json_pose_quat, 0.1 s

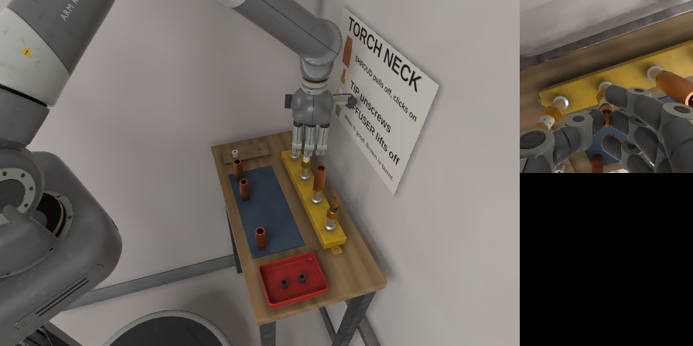R 666 -54 1018, -1 0 -100, -77 -63 0, 3, tips 0 -14 176, 30 6 176, 0 12 179, -30 6 176. Base. Camera 126 -442 1611, 47 50 -73, 71 -71 -3
{"arm": {"position": [0.666, -0.054, 1.018], "rotation": [0.000, 0.903, -0.429, -0.003], "gripper": 0.003, "thumb": [0.000, -0.014, 0.176], "index": [0.030, 0.006, 0.176], "middle": [0.000, 0.012, 0.179], "ring": [-0.030, 0.006, 0.176]}, "base": [0.000, 0.000, 0.000]}

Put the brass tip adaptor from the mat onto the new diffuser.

{"arm": {"position": [0.666, -0.054, 1.017], "rotation": [0.004, 0.767, -0.641, -0.002], "gripper": 0.000, "thumb": [0.000, -0.006, 0.173], "index": [0.030, 0.007, 0.176], "middle": [0.000, 0.003, 0.176], "ring": [-0.030, 0.007, 0.176]}}
